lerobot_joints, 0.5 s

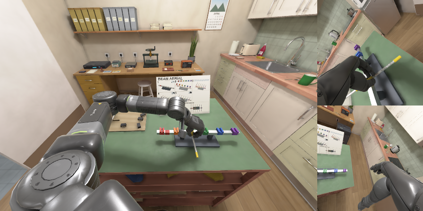R joints 130 28 -72 81 -92 109 -127, 444 -130 519, 0 0 -100, 100 0 0, 96, tips 15 -12 123, 21 106 124, 4 106 125, -13 107 122, -28 104 102. L joints 78 53 -82 117 65 -57 10, 455 136 94, 15 11 -98, -57 82 1, 6, tips 15 -36 124, 24 -56 125, 6 -58 125, -10 -43 56, -22 -42 51. Torso joints 312. Base. Head 38 36. Camera 74 55 557, 62 50 -61, 62 -79 -2
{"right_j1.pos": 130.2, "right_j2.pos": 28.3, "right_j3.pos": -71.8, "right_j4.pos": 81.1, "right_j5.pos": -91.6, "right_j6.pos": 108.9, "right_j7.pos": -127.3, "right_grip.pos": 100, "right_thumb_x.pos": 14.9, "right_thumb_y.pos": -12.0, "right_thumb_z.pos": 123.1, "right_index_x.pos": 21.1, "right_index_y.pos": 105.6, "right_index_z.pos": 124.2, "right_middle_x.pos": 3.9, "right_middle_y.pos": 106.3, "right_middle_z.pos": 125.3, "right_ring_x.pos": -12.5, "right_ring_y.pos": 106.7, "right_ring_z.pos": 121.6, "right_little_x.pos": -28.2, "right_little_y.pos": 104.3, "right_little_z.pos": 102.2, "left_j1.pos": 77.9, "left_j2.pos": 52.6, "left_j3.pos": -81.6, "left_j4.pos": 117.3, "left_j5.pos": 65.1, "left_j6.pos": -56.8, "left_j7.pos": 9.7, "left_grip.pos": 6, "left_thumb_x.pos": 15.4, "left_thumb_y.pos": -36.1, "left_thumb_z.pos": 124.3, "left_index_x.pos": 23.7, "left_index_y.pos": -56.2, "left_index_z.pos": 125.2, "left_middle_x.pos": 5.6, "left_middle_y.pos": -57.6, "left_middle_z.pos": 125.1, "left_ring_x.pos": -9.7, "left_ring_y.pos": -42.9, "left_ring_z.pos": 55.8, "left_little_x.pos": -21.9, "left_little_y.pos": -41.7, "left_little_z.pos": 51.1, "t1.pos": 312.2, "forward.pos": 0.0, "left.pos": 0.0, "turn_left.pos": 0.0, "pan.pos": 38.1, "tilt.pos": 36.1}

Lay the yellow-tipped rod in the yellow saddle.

{"right_j1.pos": 130.2, "right_j2.pos": 28.3, "right_j3.pos": -71.8, "right_j4.pos": 81.1, "right_j5.pos": -91.6, "right_j6.pos": 108.9, "right_j7.pos": -127.3, "right_grip.pos": 100, "right_thumb_x.pos": 14.9, "right_thumb_y.pos": -12.0, "right_thumb_z.pos": 123.1, "right_index_x.pos": 21.1, "right_index_y.pos": 105.6, "right_index_z.pos": 124.2, "right_middle_x.pos": 3.9, "right_middle_y.pos": 106.3, "right_middle_z.pos": 125.3, "right_ring_x.pos": -12.6, "right_ring_y.pos": 106.7, "right_ring_z.pos": 121.6, "right_little_x.pos": -28.2, "right_little_y.pos": 104.3, "right_little_z.pos": 102.2, "left_j1.pos": 77.3, "left_j2.pos": 53.0, "left_j3.pos": -79.6, "left_j4.pos": 111.3, "left_j5.pos": 79.2, "left_j6.pos": -54.9, "left_j7.pos": 2.3, "left_grip.pos": 0, "left_thumb_x.pos": 15.2, "left_thumb_y.pos": -52.2, "left_thumb_z.pos": 118.3, "left_index_x.pos": 21.6, "left_index_y.pos": -47.4, "left_index_z.pos": 121.7, "left_middle_x.pos": 5.6, "left_middle_y.pos": -48.7, "left_middle_z.pos": 120.2, "left_ring_x.pos": -9.8, "left_ring_y.pos": -43.1, "left_ring_z.pos": 55.6, "left_little_x.pos": -21.5, "left_little_y.pos": -41.7, "left_little_z.pos": 51.1, "t1.pos": 312.2, "forward.pos": 0.1, "left.pos": -0.1, "turn_left.pos": 0.0, "pan.pos": 38.1, "tilt.pos": 36.0}
